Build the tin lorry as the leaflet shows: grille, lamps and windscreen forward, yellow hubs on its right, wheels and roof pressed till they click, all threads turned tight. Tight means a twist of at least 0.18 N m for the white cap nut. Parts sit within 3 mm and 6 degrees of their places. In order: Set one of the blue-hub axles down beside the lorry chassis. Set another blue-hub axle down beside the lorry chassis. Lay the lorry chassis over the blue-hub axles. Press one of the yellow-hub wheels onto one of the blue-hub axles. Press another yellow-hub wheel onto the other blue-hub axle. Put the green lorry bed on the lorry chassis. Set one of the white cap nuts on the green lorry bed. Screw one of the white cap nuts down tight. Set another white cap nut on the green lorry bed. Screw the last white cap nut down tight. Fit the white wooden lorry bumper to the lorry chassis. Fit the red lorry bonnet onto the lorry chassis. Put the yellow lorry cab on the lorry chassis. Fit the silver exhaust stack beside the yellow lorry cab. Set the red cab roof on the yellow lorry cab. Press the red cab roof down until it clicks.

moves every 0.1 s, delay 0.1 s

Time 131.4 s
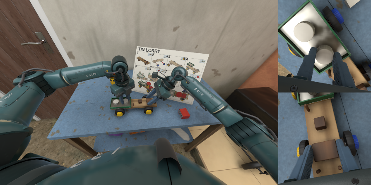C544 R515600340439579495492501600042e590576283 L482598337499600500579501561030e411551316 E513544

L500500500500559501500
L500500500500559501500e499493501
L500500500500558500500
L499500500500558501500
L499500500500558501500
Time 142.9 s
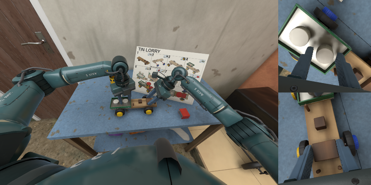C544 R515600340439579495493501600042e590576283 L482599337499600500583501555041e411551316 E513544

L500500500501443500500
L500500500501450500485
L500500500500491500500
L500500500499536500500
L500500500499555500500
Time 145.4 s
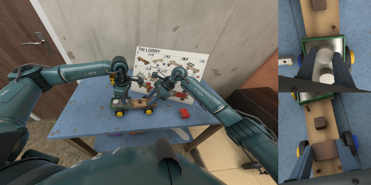C544 R515600340438579495492501600042e590576283 L482599337499600500473500404030e410547317 E513544

L499500500500522500500
L499500500500536500500
L500499500500548501500
L500499500500540501500
L499500500500527500500
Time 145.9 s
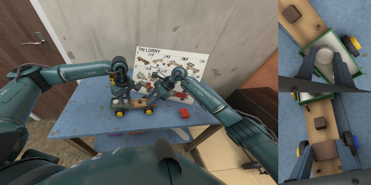C544 R515600340438579495493501600042e590576283 L482599337499600500423500436030e410547317 E513544

L499500500500521500500
L499500500500519501500
L500499500500519501500
L500499500499522501500
L500500500499536501500
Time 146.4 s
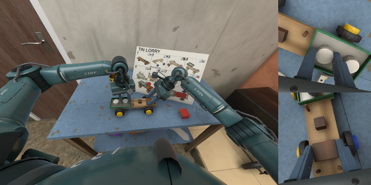C544 R515600340438578495493501600042e590576283 L482599337499600500403500476030e410546317 E513544

L499500500500550500500
L499500500500557500500
L500500500500555501500
R500500500 L500500500500482500500
hold
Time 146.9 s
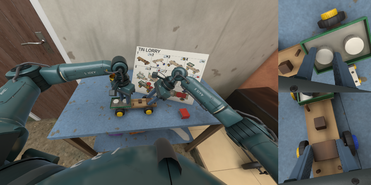C544 R515600340439579495493501600042e590576283 L481599337499600500420499560030e410546317 E513544

hold
hold
hold
L500500500500506500490
L500500500500511500500
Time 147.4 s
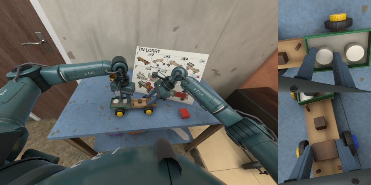C544 R515600340439579495493501600042e590576283 L481599337499600500404499528029e410546317 E513544

L501500500500512500500
L501500500500511500500
L500500500500507500500
L500500500
hold
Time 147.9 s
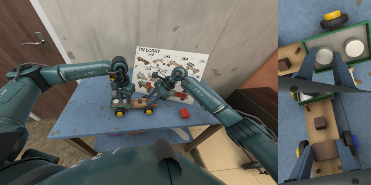C544 R515600340439579495493501600042e590576283 L481599337499600500410499544029e410546317 E513544

hold
L501500500500503499500
L501500500500505500500
L501500500500505500500
L500500500500505499500
